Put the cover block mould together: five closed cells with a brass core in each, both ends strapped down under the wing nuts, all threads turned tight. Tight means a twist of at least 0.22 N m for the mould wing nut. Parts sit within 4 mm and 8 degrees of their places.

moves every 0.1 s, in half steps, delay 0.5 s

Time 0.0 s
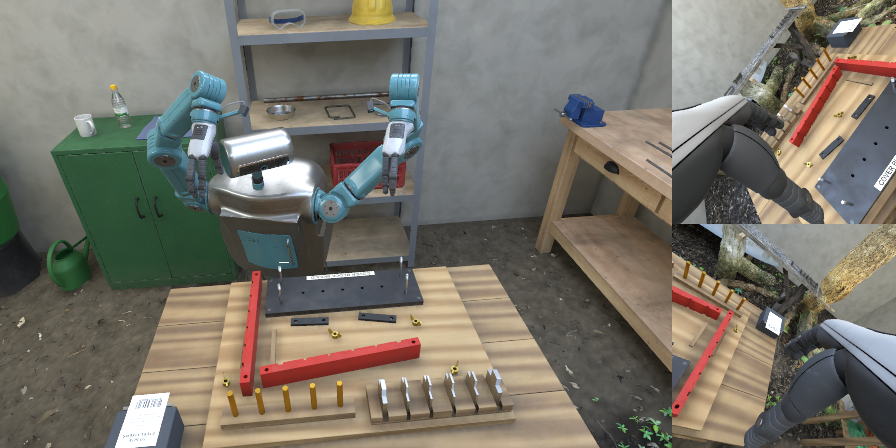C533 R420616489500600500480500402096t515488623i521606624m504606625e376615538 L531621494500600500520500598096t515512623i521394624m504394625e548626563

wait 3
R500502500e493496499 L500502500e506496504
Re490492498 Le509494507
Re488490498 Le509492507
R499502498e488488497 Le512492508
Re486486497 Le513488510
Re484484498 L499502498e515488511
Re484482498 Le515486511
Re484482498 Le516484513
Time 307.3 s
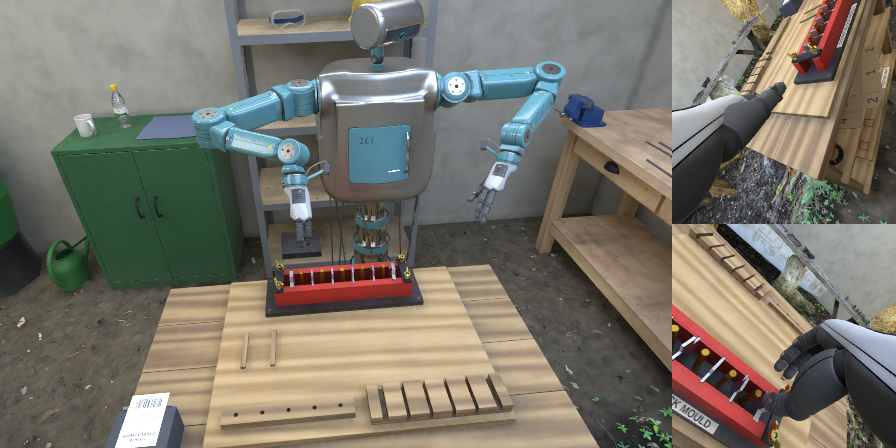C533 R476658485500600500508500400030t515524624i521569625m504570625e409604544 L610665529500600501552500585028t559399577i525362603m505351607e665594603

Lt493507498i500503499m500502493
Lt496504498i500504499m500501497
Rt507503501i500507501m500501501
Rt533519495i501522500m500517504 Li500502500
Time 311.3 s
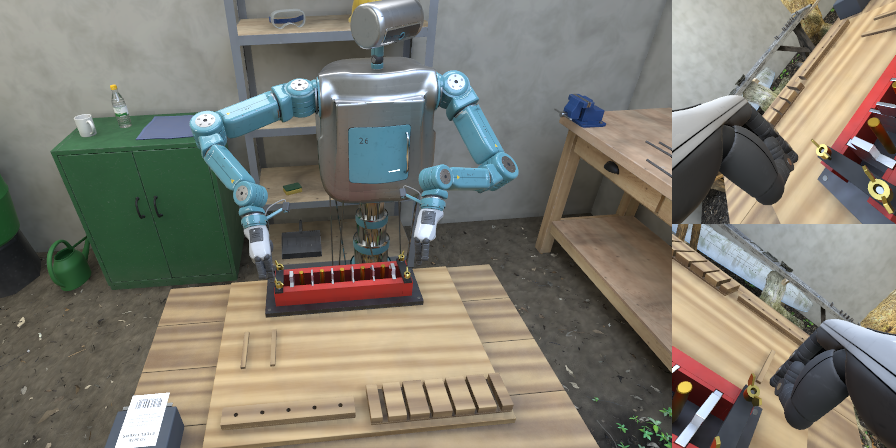C533 R454676466515598484506483402000t521544580i518547624m506543575e404610554 L549673474496599484523516596000t521456580i518452625m506457574e615646546

R496512502 L508502510498500501500
R493526505 L514506518
R496528506 L510514513
R497522508 L504524505
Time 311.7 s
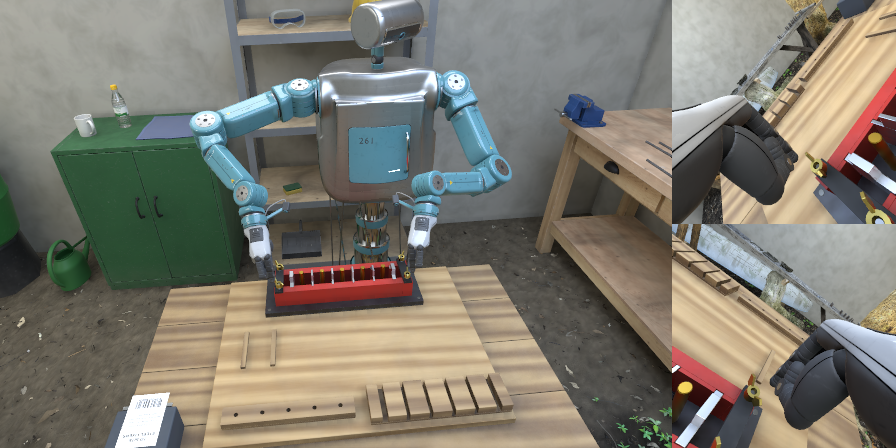C533 R454675466515598484506483402000t521544580i518547624m506543575e404610554 L547675473496599483522517596000t521456580i518452625m506457574e613646546

R495514513 L499526498
R497508523 L498522494
R508502529 L491514489
R517500530 L484506483
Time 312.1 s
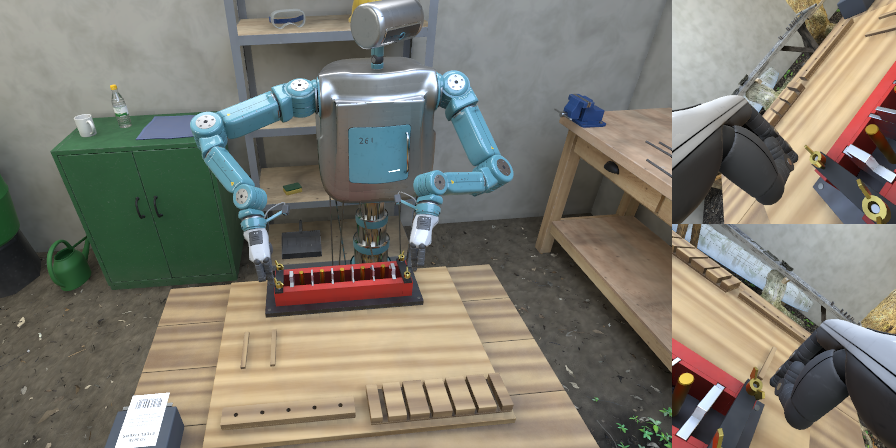C533 R453679466515598484506483402000t521544580i518547624m506543575e404611554 L548676475496598482522518596000t521456580i518452625m506457574e615647547

R530500520i500499500 L472500486
R538502508i500498499 L465500495
R540502492e515506474 L465500510e479500491
R534500477 L471500523i499499500
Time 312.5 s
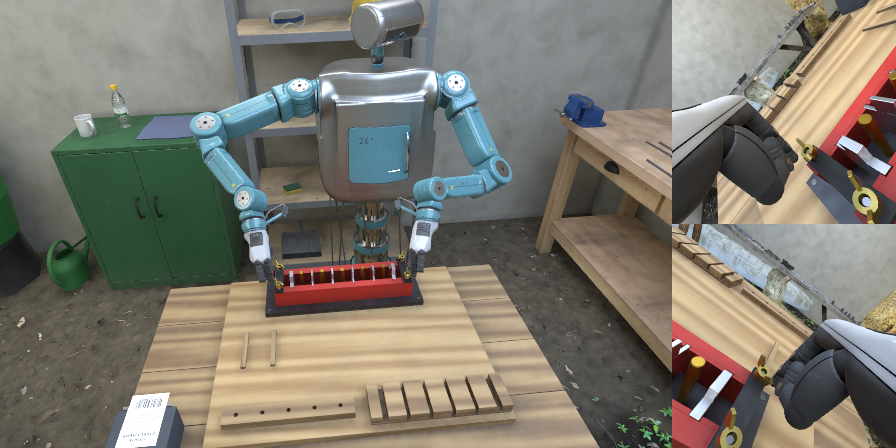C533 R453681470515597484506483402000t521544580i518547624m506543575e403612556 L548681474496598483522518596000t521456580i518452625m506457574e615649549

R518498464i499501500 L482500534
R499498461 L497500540
R482498467 L515500535
R472498475 L528502525
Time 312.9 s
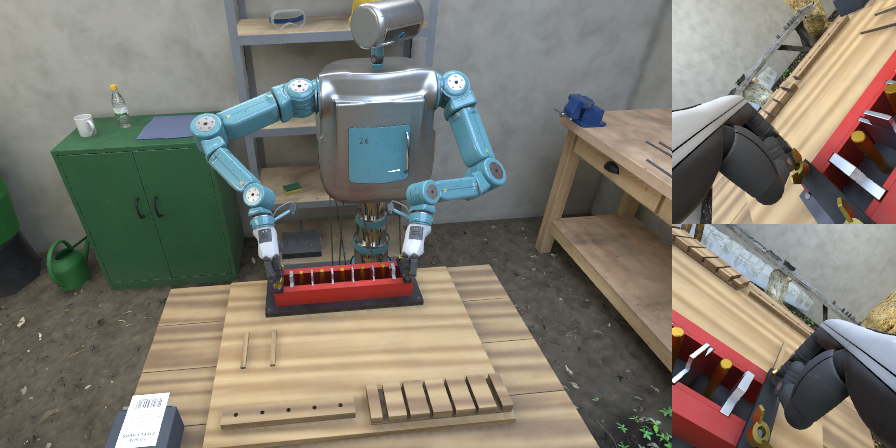C533 R459682473515598484506483402000t521544580i518546624m506543575e403613556 L543682472496598483522518596000t521456580i518452625m506457574e610649547

R464500491i499504501 L538500508i500499500
R458502509i499504502 L538500493
R464502524i499505502 L529500477i499498501
R478502535i499505502 L518500466
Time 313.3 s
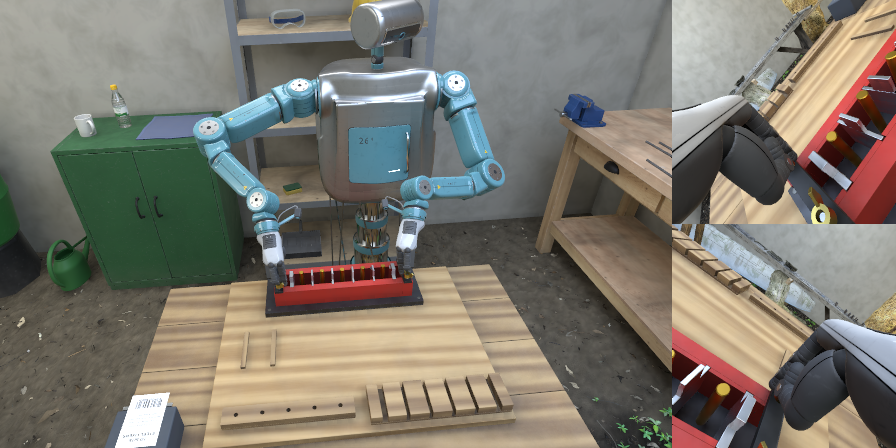C533 R461682466516598484506483402000t521543581i518543623m506543575e407614550 L540681479496598482522518596000t521456580i517451625m506457574e609650548

R497502538 L502500462i499497501
R514502533 L485500465i499495501
R527502523i500498499 L472500475
R537502510i500497499 L463500490i499496501
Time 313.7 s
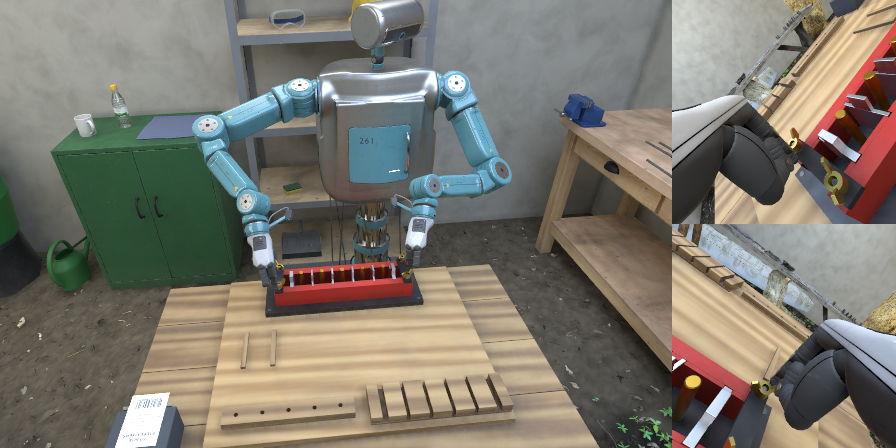C533 R454681466516597484506483402000t521544580i517549625m506543575e405612553 L548682479496598483522518596000t521456580i518455624m506457574e616650551

R541502494i500498499 L462500507i499495502
R537500480 L468500522i499498501e486504497
R523498467e519502468 L480500535
R505498461i499502501 L497500538
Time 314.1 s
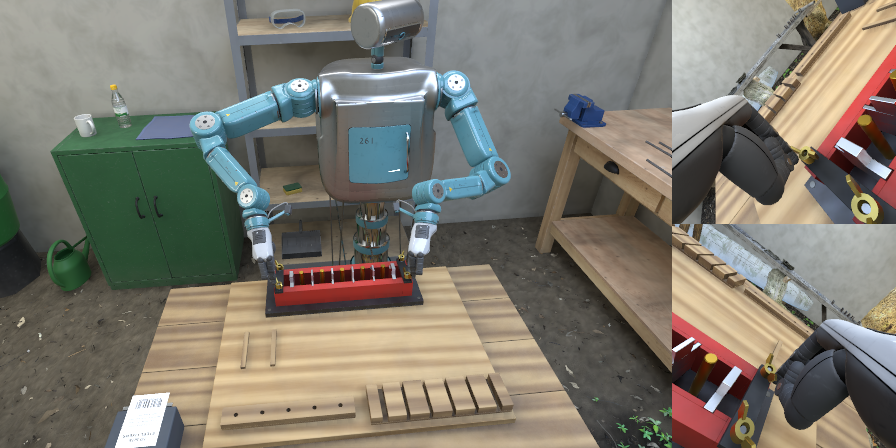C533 R454681472515598484506483402000t521544580i516552626m506543575e403612557 L547682473496598483522518596000t521456580i518455623m506457574e614649548

R485500465 L512502534
R472500475 L524502527i501505499
R463500490i499506502 L537502510
R460500504i499506502 L543502495i501505498
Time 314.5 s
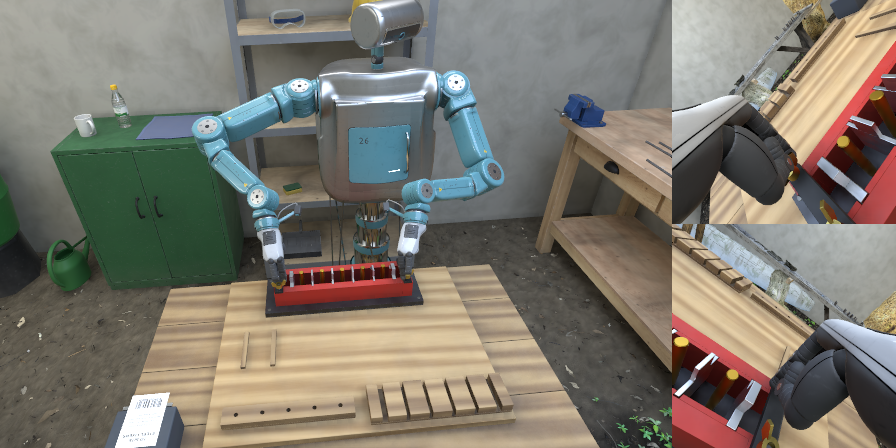C533 R462682470515598484506483402000t521544580i518545623m506543575e406614552 L540682476496598482522518596000t521456580i516447626m506457574e609650547

R467502520 L536502478i500505498
R477502533 L525500466i500502499
R495502539i499501500 L505500461i499500500
R511502537 L489500463i500499500
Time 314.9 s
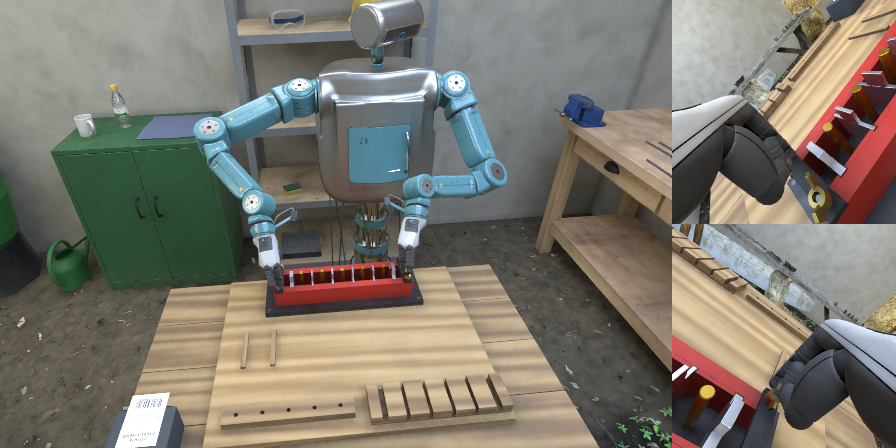C533 R458682464516597484506483402000t521544580i518545624m506543575e407613550 L542682481495598482522518596000t521456580i517447626m506457574e612651550

R526502526i500495499 L474500474
R538502512i501492498 L466500486i499498501
R543502495500498500500 L463500505i499497501
R542500480i500496499 L464500522i499497501
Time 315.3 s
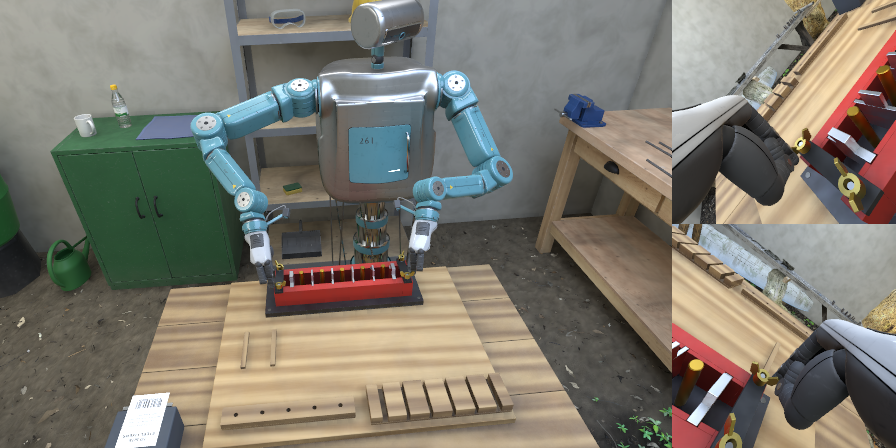C533 R453682469515597484506483402000t521544580i516553626m506543575e404612554 L548682476496598483522518596000t521457580i518457623m506457574e616650550

R525498468 L477502533i499496501
R508498462 L491502541i499496501e511508511
R487500464 L509502537i499497501
R473500472i499503501 L524502531
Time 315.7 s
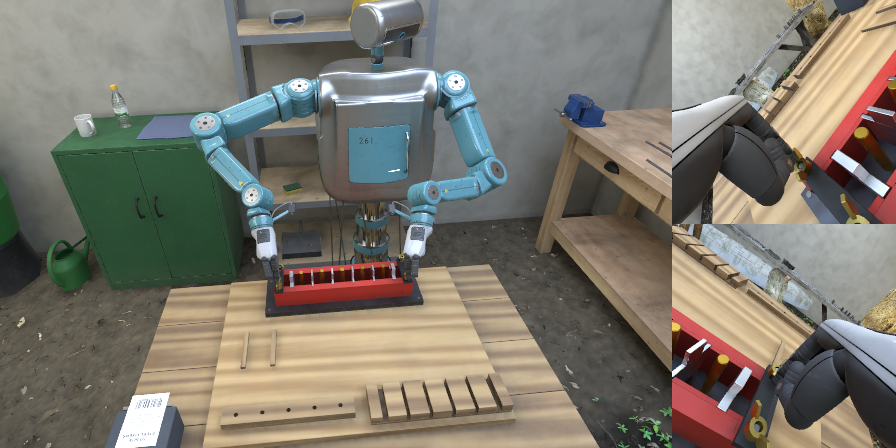C533 R458682473515598484506483402000t521544580i517550625m506543575e403612557 L543682472496598483522518596000t521457581i518455623m506457574e610649547

R464500487i499504501e496488502 L535502516
R460500502 L540502498i500502499
R464500517i499504501 L535502481
R475502532i499504502 L525502468i500501500
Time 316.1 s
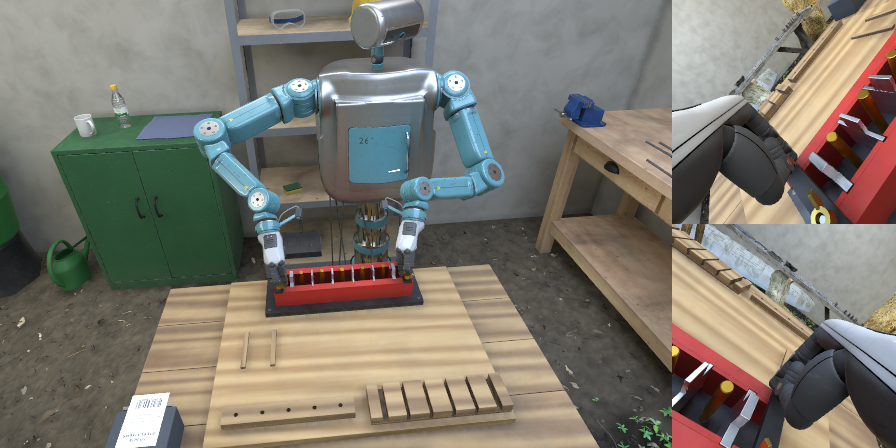C533 R461682466515598484507483402000t521544580i518544623m506543575e407615550 L541682479496598482522518596000t521456580i517450625m506457574e610651549

R492502538i499504501 L509500459i499499500
R508504536 L493500462i499499501
R526504526i500496499 L475500471i500499500
R535502516i501495499 L465500484i499498501
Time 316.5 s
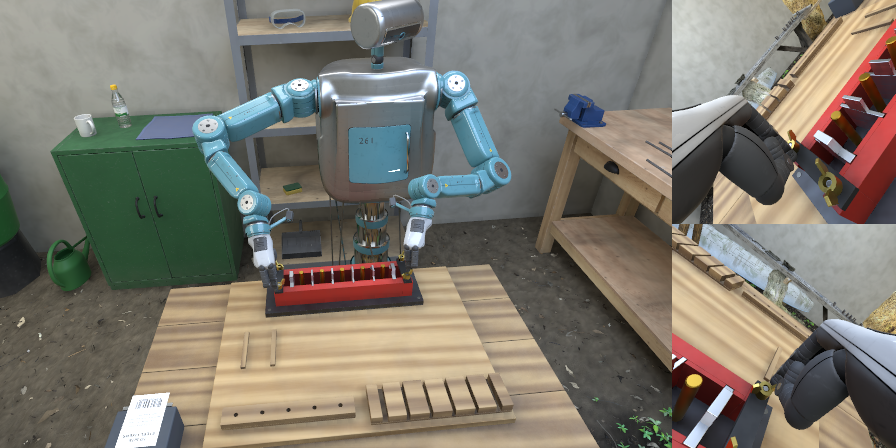C533 R455682465515597484507482402000t521544580i517549625m506543575e406613551 L546682481496598483522518596000t521456580i517452624m506457574e615651551

R540500498i501494498 L461500501
R541500483i501495498 L464500517
R528500469i500496499 L476502532i499498500
R510500463i500498499 L490500539
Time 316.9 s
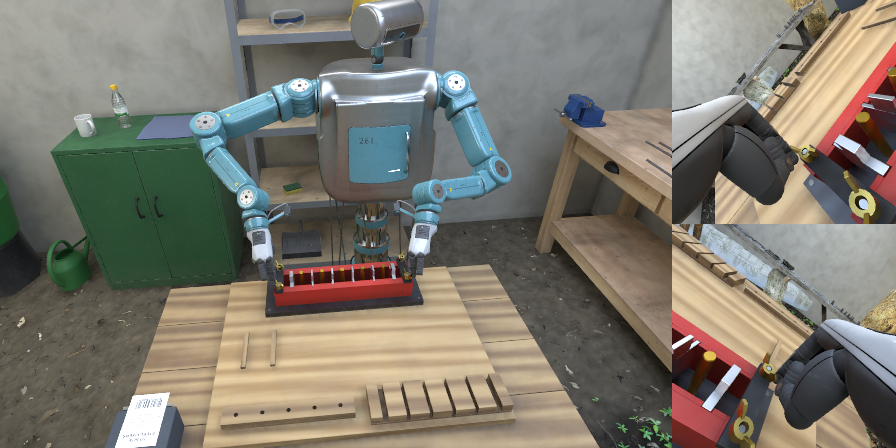C533 R455682473514598484506483402000t521544580i516552626m506543574e403612557 L546682473496598483522518596000t521456580i518455623m506457574e613649548

R491500463 L507500538
R477498471i499502501 L522502532i500504499
R465500484i499505503 L533502517i501506498e536496513
R459502500i499506503 L543502499i501506498
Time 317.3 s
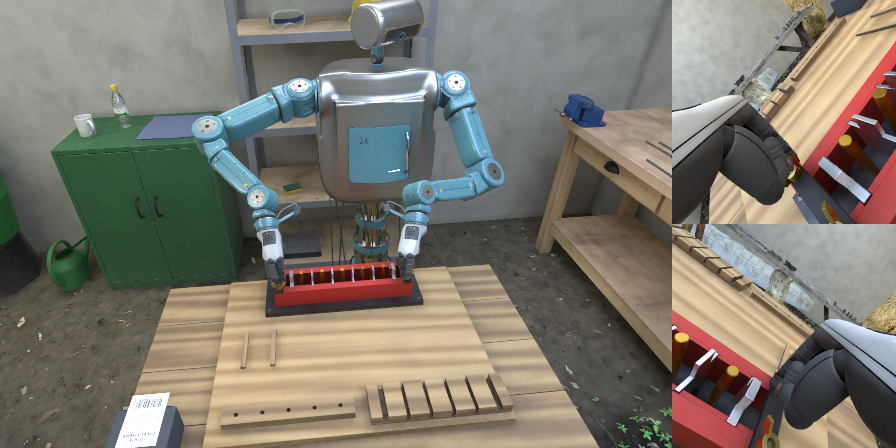C533 R461683470515598484506483402000t521544580i518543623m506543574e406614552 L540682475496598482522518596000t521456580i517450625m506457574e608650547

R459504517i499506502 L538500482i501505498
R471504529i499504501 L526500469i499497501
R490502537i499502501 L510500463i499496501
R507502536i499501500 L494500461i499496501
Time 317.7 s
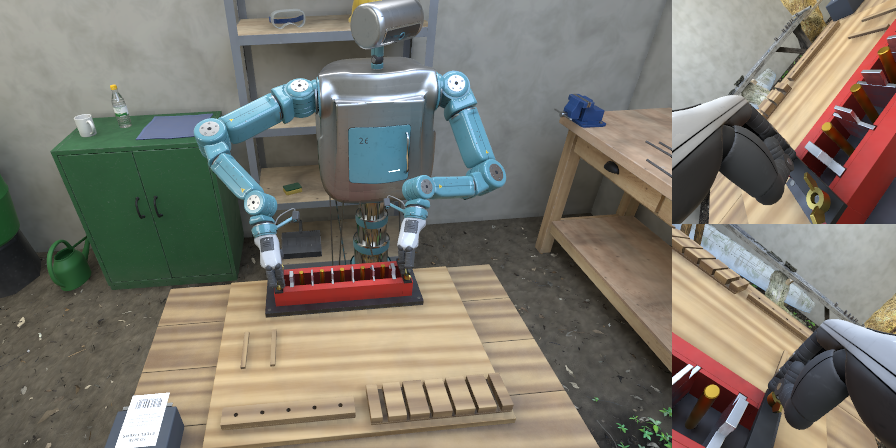C533 R459682465515597484507483402000t521544580i518541622m506543575e407614550 L542682481495598482522518596000t521456580i516448626m506457574e611652550

R513502525 L479500470i499496501
R513502514i500497499 L469502483i499500500
R509502507i500496499 L472500495i499497501
Ri501495498 L481500501i500503499
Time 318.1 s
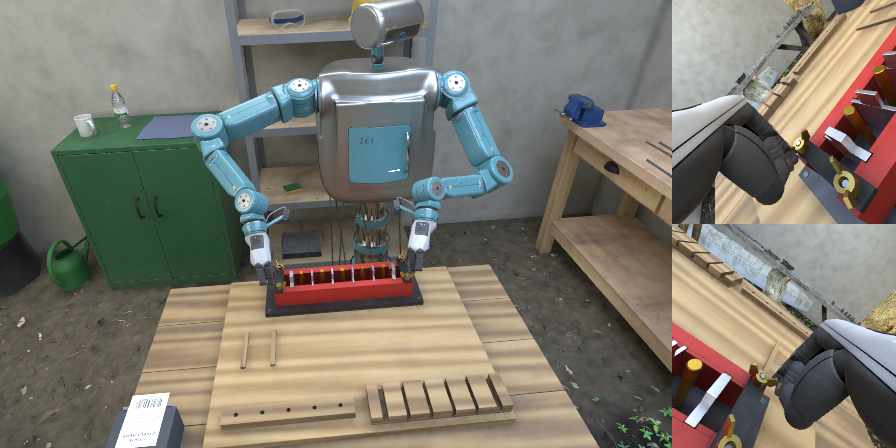C533 R453682469515598483506482402000t521544580i516553626m506543575e404613555 L548682476496598483522518596000t521456580i518454623m506457574e616649550

Ri501494498 L487498505i500499500
Ri501495498 Li501505498
Ri501493498 Li500502500
Ri501492498 Li501507498
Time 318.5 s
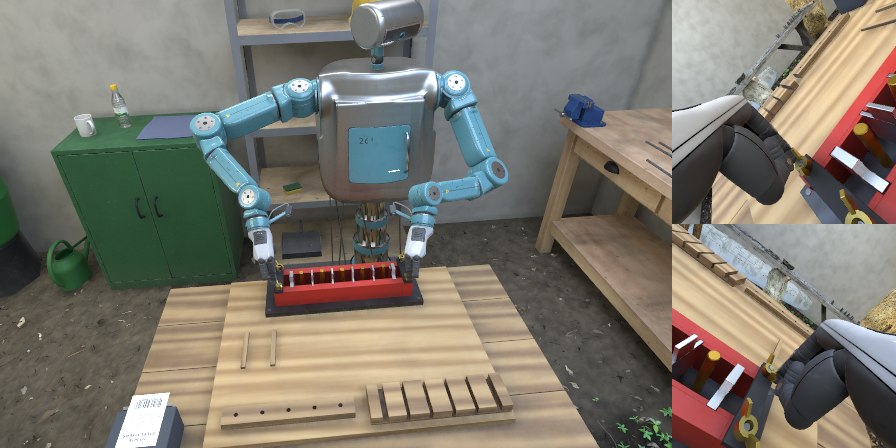C533 R454682472514598483506482402000t521544580i516554626m506543575e403613557 L544683472496598483522518596000t521456580i518454623m506457574e610649547

Ri501491497 L493498503i501505498
R502498499 L499498503i502509496
R499492498 L503492503
R497474503i501492497 L502476506i501508496
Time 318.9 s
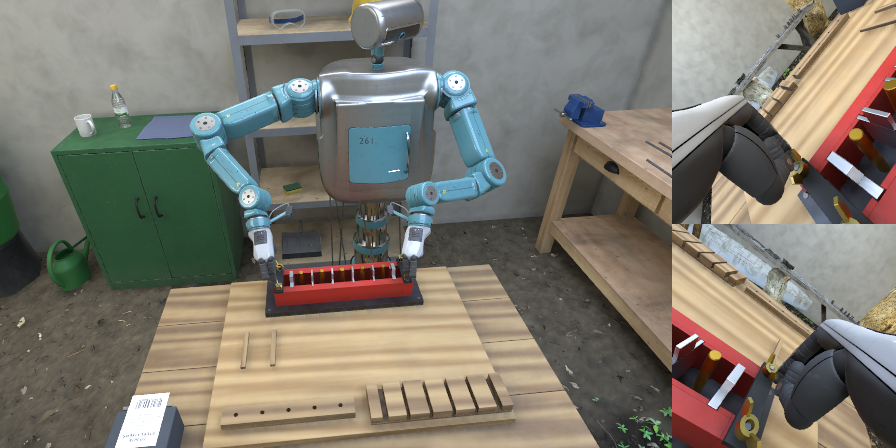C533 R454682472514598483506482402000t521544580i516554626m506543575e403613557 L543683472497598483521518596000t521456580i518454623m506457574e610649547

R497458514i501493498 L501460513i500509496
R497454540i501493498 L501456539i501507497
R493464560i500499500 L506464565i499496502e530502514
R492488553i500503501 L505478578i499494503e531508522
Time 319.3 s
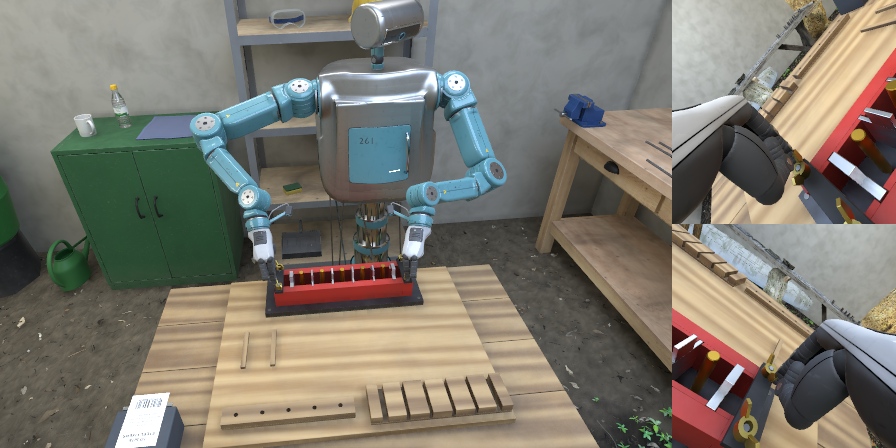C533 R454682472515598484506483402000t521544580i517551625m506543575e403613557 L544683472496598483522518596000t521456580i519456623m506457574e610649547

R495510535i500503501 L506492576i499493503
R497514514 L505508552i499496502
R500508504 L502518530i499496501
L501514513
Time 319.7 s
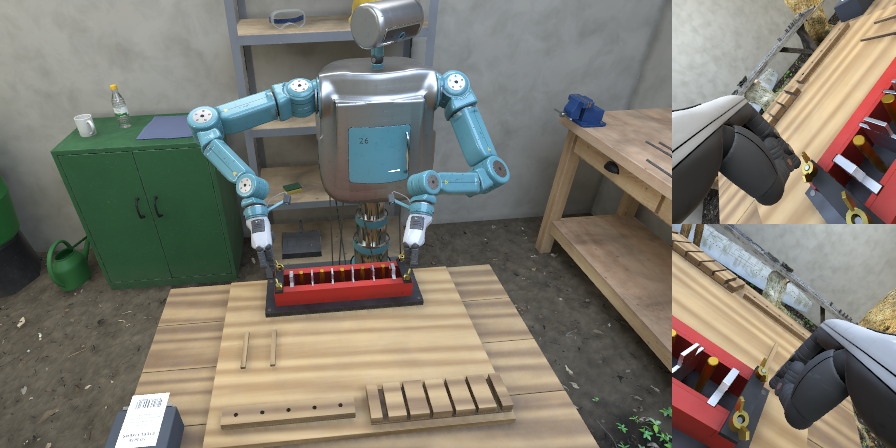C533 R453675477515598484506483402000t521544580i518544623m506543574e400609561 L544675477496598482522518596000t521457580i519462621m506457574e612648547

hold
Li500501500
hold
L499502498i500501500
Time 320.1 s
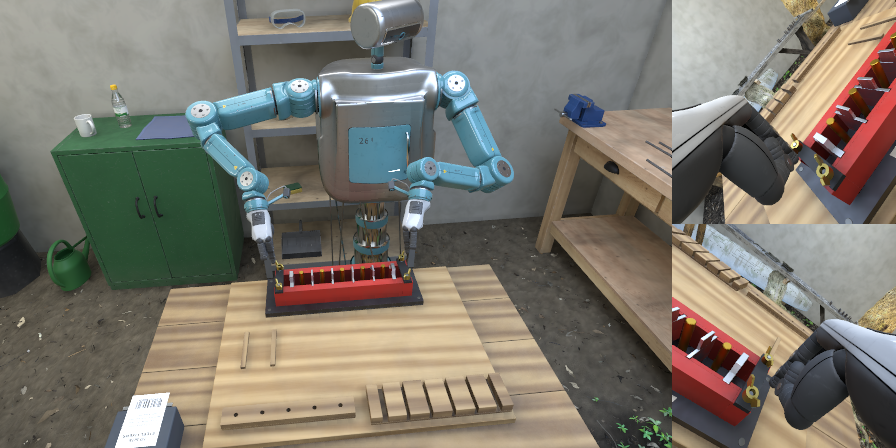C533 R452675484515598484506483402000t521544580i518546624m506543575e398607567 L545674490496598482522518596000t521456580i518455624m506457574e617650551

R497502503 L503514501i500499500
R496504506 L504526505502500499500
R496514506 L503528503
R497524503502500499500 L497522497i500498501
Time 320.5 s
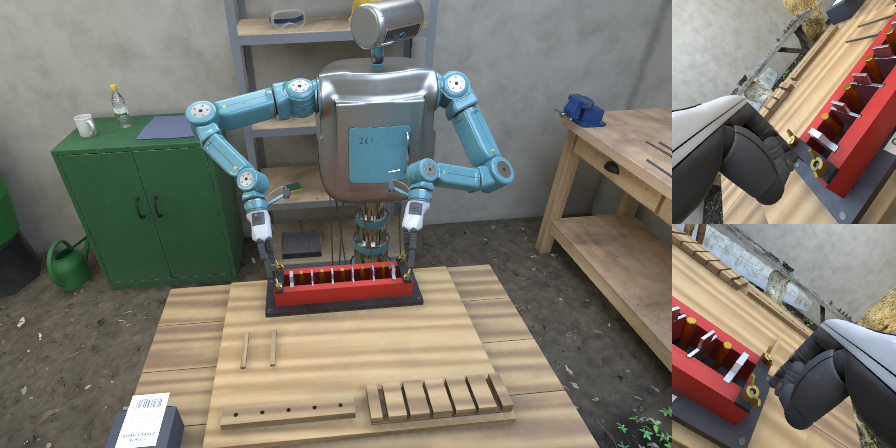C533 R452675484515598484506483402000t521544580i518546624m506543575e398607567 L545675491496598482522518596000t521456580i517453624m506457574e618651553

R499526503 L487514490i500498501
R498522505 L478506490
R497514514 L471500497
R497506523 L466500508
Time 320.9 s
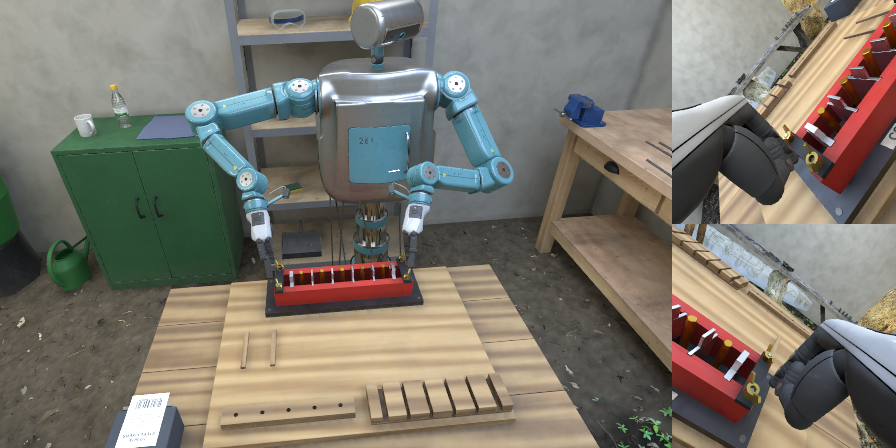C533 R452676485515598484507483402000t521544580i518546624m506543574e398607568 L546679492496599483522517596000t521456580i518454624m506457574e618652554

R508500529 L470500521i499499500
R519500529 L479500533
R531502522i499502501 L495500539e508506510
R538500508e507506480 L510500539500502500500
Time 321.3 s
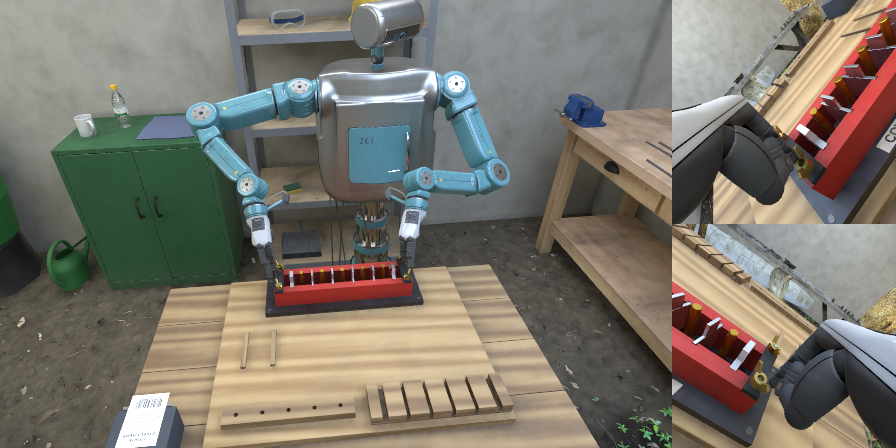C533 R451681486515598485507484402000t521544580i518546624m506543575e398608568 L542681490496599483522517596000t521456580i518453624m506457574e614653553

R539500490i499501500 L529502527
R532498473 L538502512
R518500464i500499500 L539502494i500499500
R501500461 L533500480
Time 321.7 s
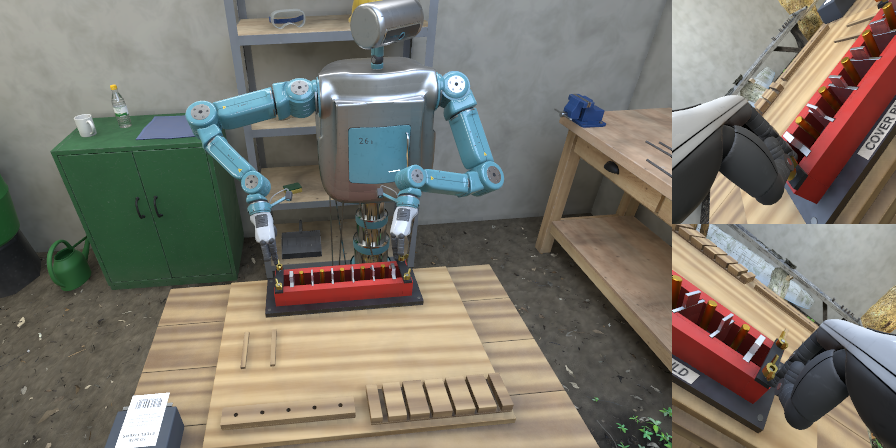C533 R453681491515598484506483402000t521544580i518547624m506543575e397608569 L538681495496598483522517596000t521456580i517451625m506457574e611655554

R482500467 L521500467
R468500475i499504502 L505500461i499497501
R461500490i499506502 L487500464i499494502
R459502506i499506502 L474500470
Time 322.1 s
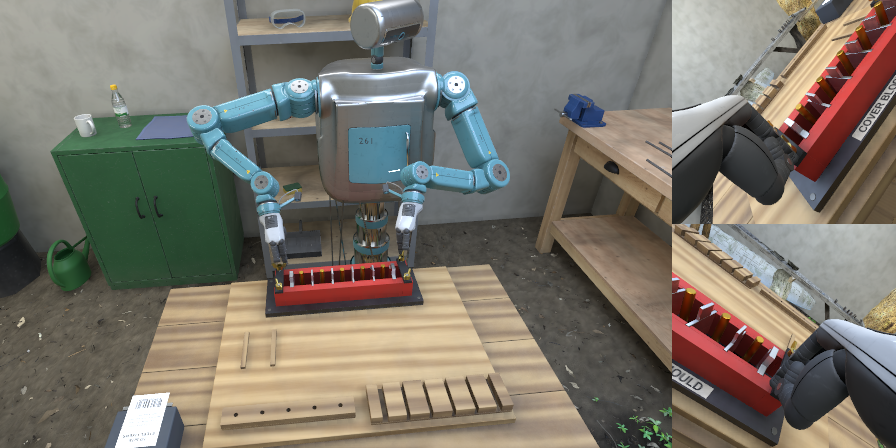C533 R460682488515598485506484402000t521544580i518545623m506543574e400610563 L544682499496598483523517596000t521456580i518454624m506457574e619654557

R467502525 L463500485i499496501
R480502535i499503501 L460500502i499495501
R498502538 L465498521
R515502535 L475500534
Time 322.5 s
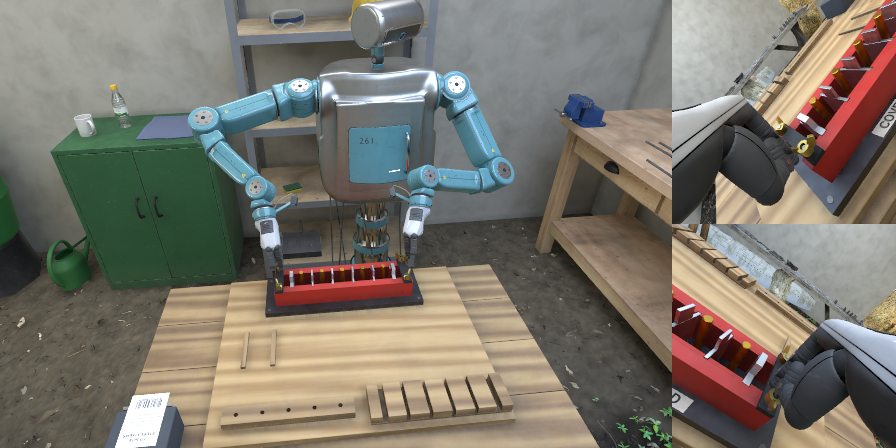C533 R456681483515598485507483402000t521544580i518546624m506543575e400610562 L547682493496599483522517596000t521456580i518456623m506457574e620653556

R528502525500500500500i500498499 L490500539i499495501e504506509
R538502512 L508502540i499497501
R545500494i500496499 L526502530
R538500477i500498499 L537502517
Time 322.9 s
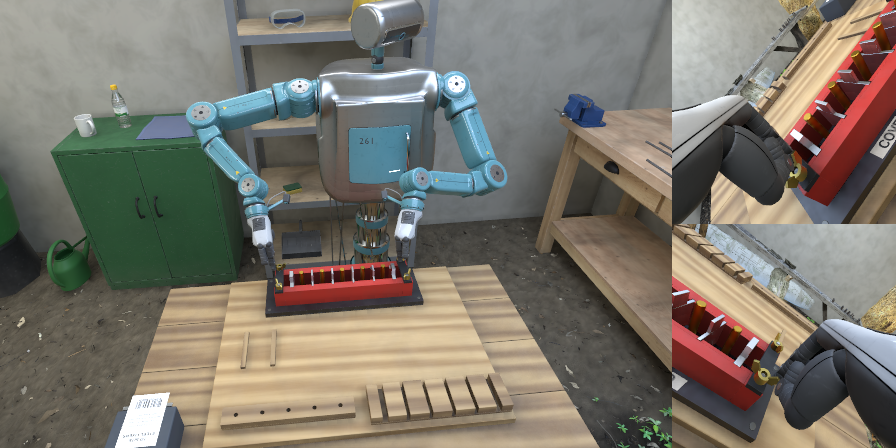C533 R452682488515598484506483402000t521544580i516554626m506543575e397607568 L539682492497599483522517596000t521456580i517452624m506457574e612654553

R523498467i499500500 L540502496
R505500461i500501500 L537502480i500502499
R486500462i500501500 L525500468i500502499
R471500473i499502501 L511500459i500501499
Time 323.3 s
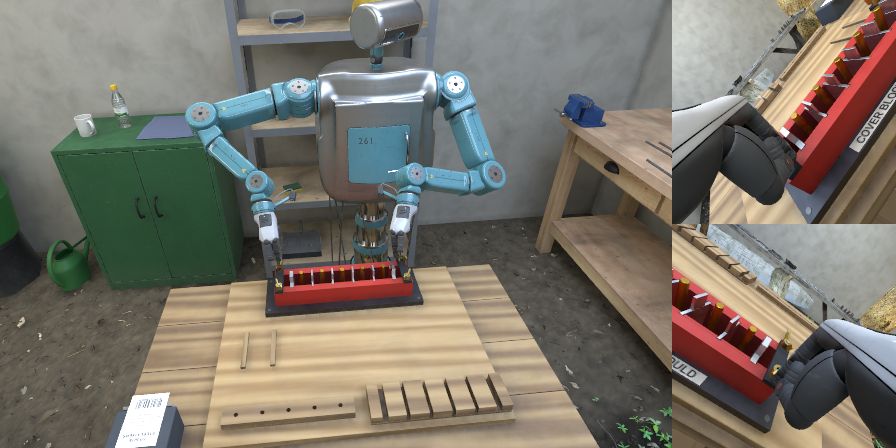C533 R456682492515598484506483402000t521544580i517549625m506543574e398608568 L539682498496598483523518596000t521456580i516447626m506457574e613655555

R463500490 L490500461i499496501
R458500504i499503501 L476500469
R465502521i499504501 L465500484i498493503
R477502533 L461500499i499498501
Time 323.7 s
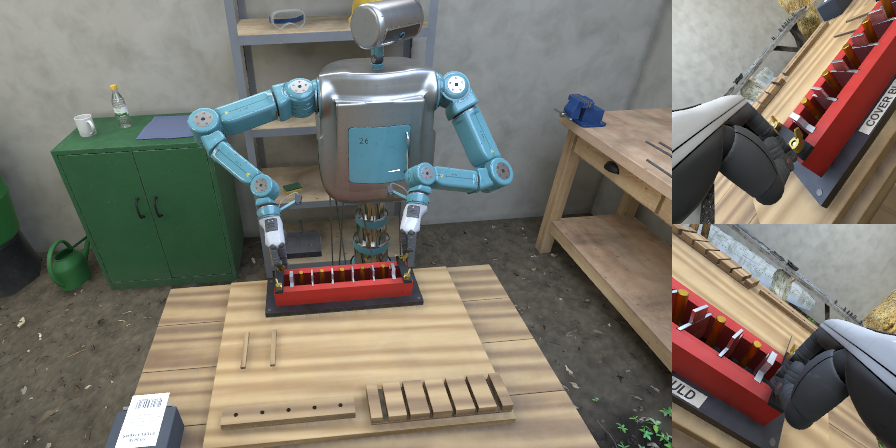C533 R459682484515598484507483402000t521544580i518543622m506543575e400611562 L547682497496599483523517596000t521456580i517453624m506457574e620653557

R495502539i499504501 L466500517i499496501
R511502537i500498499 L476500530i499500500e487506501
R526502526i501495499 L492500538i500502500e503506507
R538502512i501493498 L507500538e515506515
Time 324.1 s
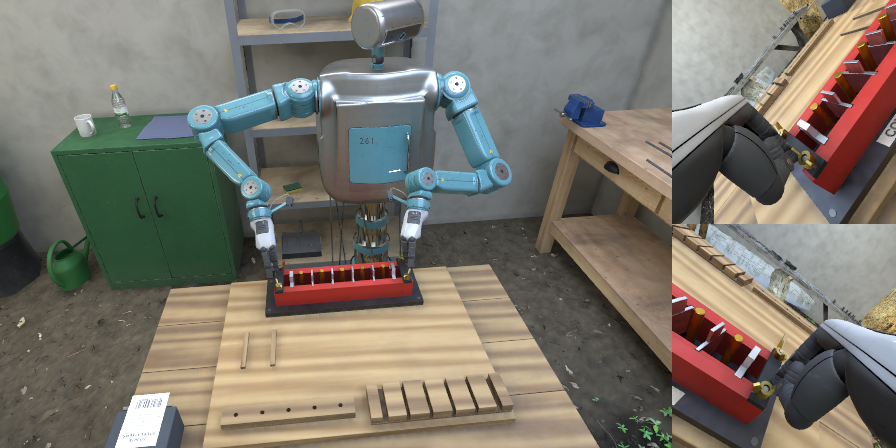C533 R452682485515598484506483402000t521544580i517549625m506543575e399609566 L543682490496599483522517596000t521456580i517451625m506457574e615653554

R544500497i501494498 L524502531
R542498480 L537502517i501506498
R525498468i500497499 L540502498i501507498
R509500459e512506471 L538502482i501506498
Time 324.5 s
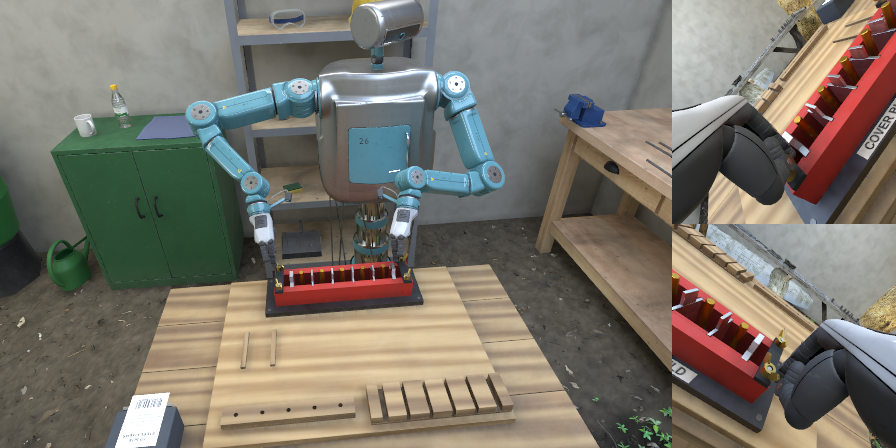C533 R453682491514598484506483402000t521544580i516554626m506543574e397608569 L538682495496598483523518596000t521456580i516444627m506457574e612655554

R488500462e509496479 L528500469i501506498
R475500471 L515500459i501506498
R464500487 L494500461
R458502503 L478500468i500499500
